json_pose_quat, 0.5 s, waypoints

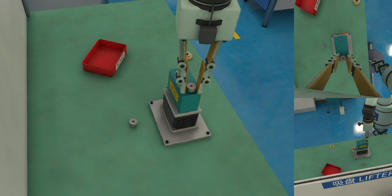R 515 423 201, 0 0 -100, -50 -87 0, 32. Base. Camera 102 818 732, 58 -36 -73, -50 -87 3
{"arm": {"position": [0.515, 0.423, 0.201], "rotation": [0.000, -0.966, 0.260, 0.001], "gripper": 0.032}, "base": [0.000, 0.000, 0.000]}

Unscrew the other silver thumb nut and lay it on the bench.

{"arm": {"position": [0.515, 0.423, 0.202], "rotation": [0.001, -0.785, 0.619, 0.000]}}
